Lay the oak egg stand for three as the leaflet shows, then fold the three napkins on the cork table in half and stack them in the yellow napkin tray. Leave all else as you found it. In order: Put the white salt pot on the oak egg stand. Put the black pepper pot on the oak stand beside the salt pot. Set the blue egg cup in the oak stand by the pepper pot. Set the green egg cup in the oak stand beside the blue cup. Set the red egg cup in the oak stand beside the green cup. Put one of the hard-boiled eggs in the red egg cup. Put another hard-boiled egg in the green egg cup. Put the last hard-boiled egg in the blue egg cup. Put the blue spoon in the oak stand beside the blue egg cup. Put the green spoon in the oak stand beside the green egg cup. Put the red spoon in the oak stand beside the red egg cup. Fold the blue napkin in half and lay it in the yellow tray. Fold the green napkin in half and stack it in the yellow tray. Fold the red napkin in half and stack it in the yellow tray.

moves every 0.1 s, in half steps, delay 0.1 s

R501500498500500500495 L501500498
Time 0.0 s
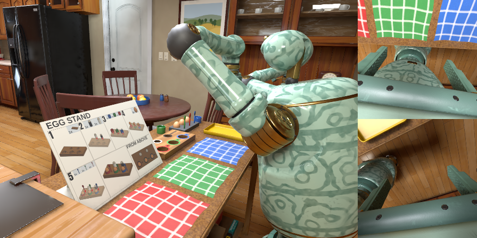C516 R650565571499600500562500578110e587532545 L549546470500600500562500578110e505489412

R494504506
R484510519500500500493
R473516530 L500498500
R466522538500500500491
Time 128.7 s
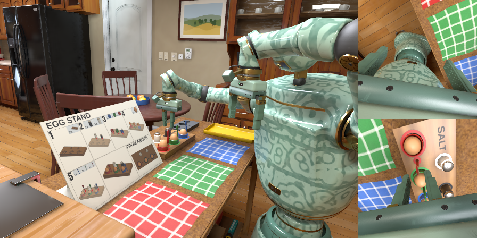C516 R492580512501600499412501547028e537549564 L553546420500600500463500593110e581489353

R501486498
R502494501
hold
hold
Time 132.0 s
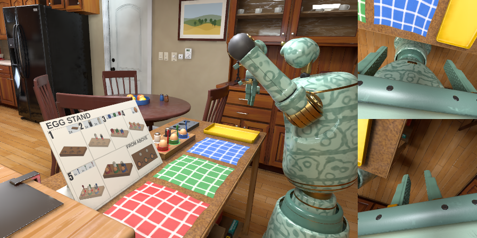C516 R623577634499600499481501598028e691548633 L590546530500600500548500588110e556489465

hold
R488500486500502500500 L499504497
R474502473500506500500e475500506 L498508496500500500495
R463502461500510500500e463496508 L495514492
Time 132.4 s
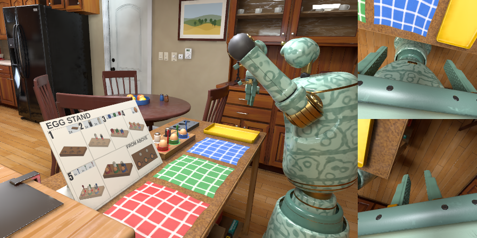C516 R621577633499600499482501598028e690549633 L590547529500600500548500588110e556489465

R456502453500510500503e455496508 L495516492500500500495
R449504444500512500500e444500508 L495518492
R442506437502514501500e435498508 L493520491500502500496
R437506434501514503500e425498504 L492522490
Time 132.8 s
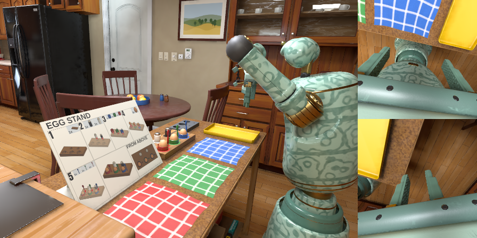C516 R612578623500600499491501600031e680548635 L589550528500600500548500587097e554491464

R434504430499514502503 L493524489500500500496
R434506428499516502500 L494524490
R434506428500516500500 L494524490500500500495
R432506427499516502500 L493524489
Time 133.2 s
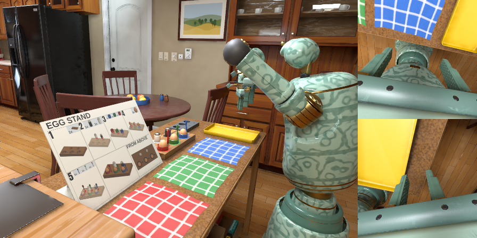C516 R598580608500600500502500600034e664548635 L587555526500600500549500587088e551494463

R430506426499516502504e408502478 L493524489500502500496
R432506427499516502500e410504472 L493524489
R432506427499516502500e411500466 L493524489500500500495
R432506427499516502500e414498460 L493524489
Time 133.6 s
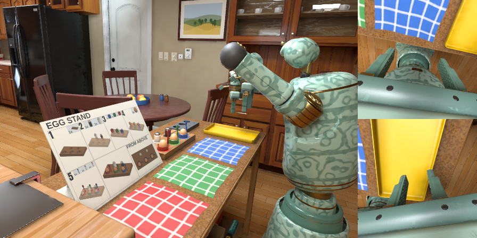C516 R582582591500600500515500599038e640547629 L585561524501600500549500587079e548498461

R432506427501516503503e416498457 L494526490502502501496
R431506428501516503500e419500452 L494526490
R431506428499516502500e422500447 L493524491500500500495
R431506428499516502500e426500440 L493524491
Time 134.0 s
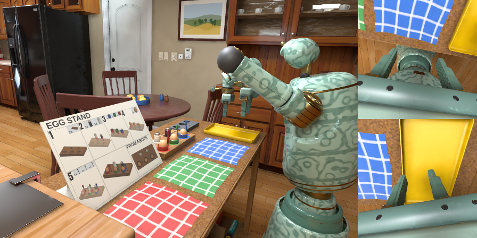C516 R569583578500600500525500597041e627546622 L584566522500600500550500586070e546501460

R432506427499516502504e430500435 L494526490500500500496
R432506427499516502500 L494526490500502500500
R432508427499516502500 L494526490500502500495
R432516427499516502500 L493526491
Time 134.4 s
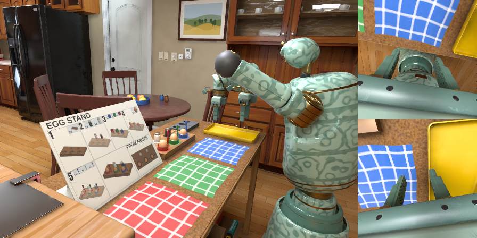C516 R555584563501600500536499593045e612545608 L582572520500600500551500586061e544504460

R436522432501514503500 L493530491500500500495
R445528439500512504500e461524428 L493548489
R457532451498510503500 L490566485500500500495
R466536459499508502500 L491572483
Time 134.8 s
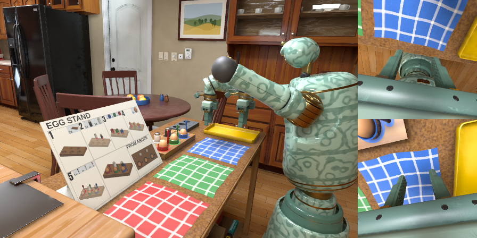C516 R542589550500600501545499589045e601546592 L581580518501600500551500586051e542509459

R473534467499506502500 L490568485502500501497
R479532473499504502500 L494560487
R483528478499504502500 L496552491e488542500
R487524483 L497540493e491534499
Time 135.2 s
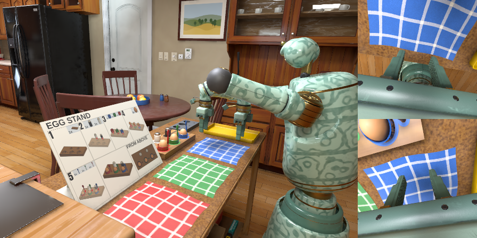C516 R536597542500600500550500587045e597551581 L579595515500600500551499586048e537521458

R491518488499502502500 L499530495e495528501
R495508492 L500516496
R500502496
hold
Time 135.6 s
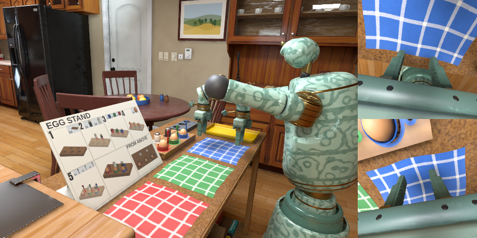C516 R535599540500600500550500586045e596553578 L578600514500600501551499586048e536525458

hold
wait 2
L502498501
R502498501
hold
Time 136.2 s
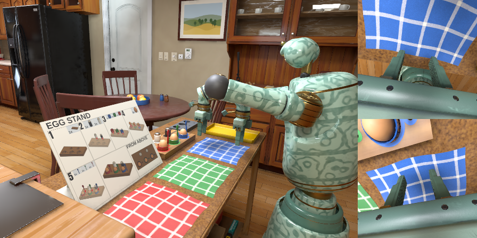C516 R535599541500600500550500586045e596553579 L578599515500600501551499586048e536525458

L500498500
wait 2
R501512498 L502512501
R500528496 L502528501
R500538496 L501538498
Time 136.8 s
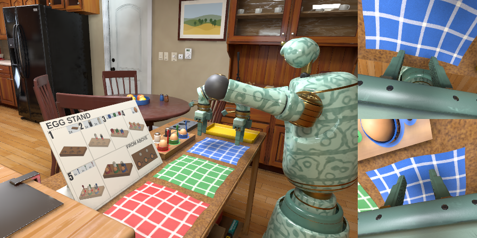C516 R535600541499600500550501586045e596553579 L578600515500600501551499586048e536525458

R499538495498500499500 L499538497
R500534496 L500534500499500502500
R500530496 L502530501
R501526498 L502524501
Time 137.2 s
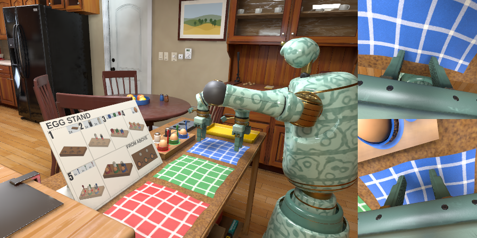C516 R535609539500600499550501586045e597559577 L578609515500600500551500586048e536532461

R499522497 L501520498
R500516496498500499500 L501516498
R501510498 L501512498
R500504500
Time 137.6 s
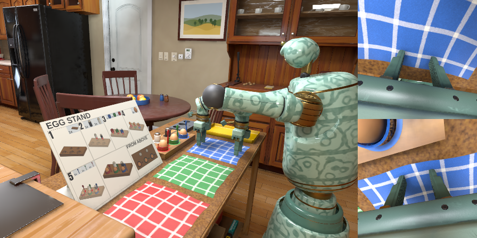C516 R535613539501600499550501586045e597560576 L578613515500600500551500586048e535534461

L500502500500500500497
hold
hold
hold
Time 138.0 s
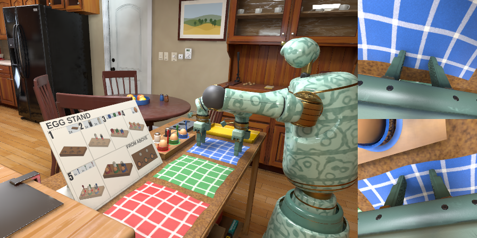C516 R535614539501600498550501586045e597561575 L578613515500600500551500586045e535535461

hold
R500500500500500500494 L498502499500500500494
hold
hold
hold
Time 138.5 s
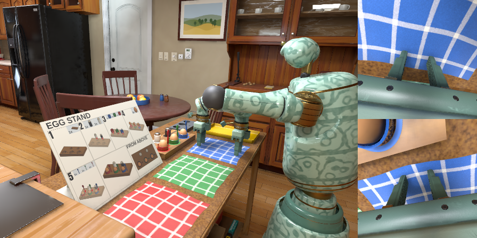C516 R535614539501600498550501586039e597561576 L578613515501600501551499586039e535535460

R500500500500500500493 L500502500499502502493
hold
hold
hold
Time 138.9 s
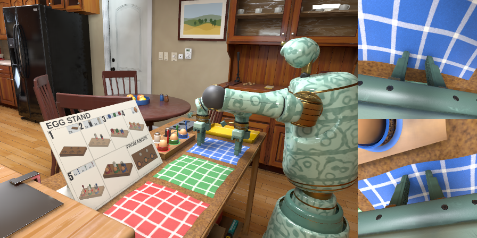C516 R534614539501600498550501586032e597561576 L578613515500600500551500586032e535535461

R501500498500500500494 L501502498500500500494
hold
hold
hold
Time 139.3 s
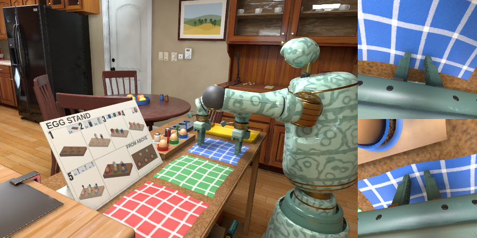C516 R535614539501600498550501586026e597561576 L578613515500600501551499586026e535535461

R500500500500500500493 L499502497497500501493
hold
L501502498500500500500
hold
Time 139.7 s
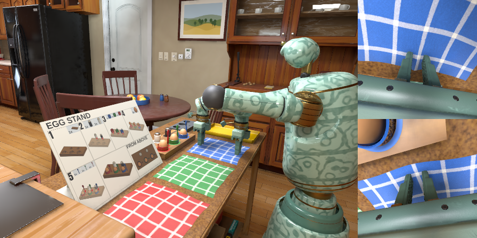C516 R534614539501600498550501586019e597561575 L578613515500600500551500586019e535535461

R502500501500500500493 L499502497500500500493
hold
hold
hold
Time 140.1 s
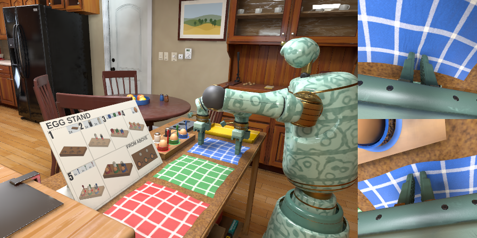C516 R535614539501600498550502586012e597561576 L578613515501600500551499586013e535535461

R501500498502500501496 L501502498499500502495
hold
R500500500500500500500
hold
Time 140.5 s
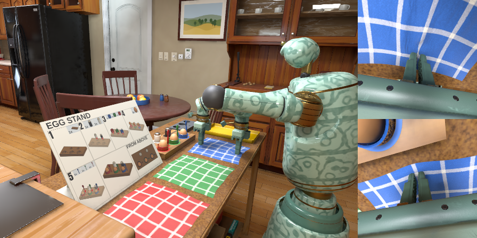C516 R535614539500600499550501586006e597561576 L578613515500600500551500586006e535535461

R501500498500500500497 L501502498498500499497
hold
hold
hold
L501502498500500500497
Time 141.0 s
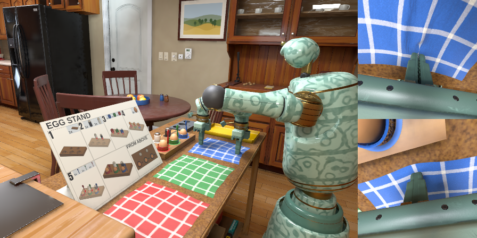C516 R535614539500600499550501586000e597561576 L578613515500600500551500586002e535535461

hold
hold
R500500500
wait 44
R500492500
R500486500500500500522
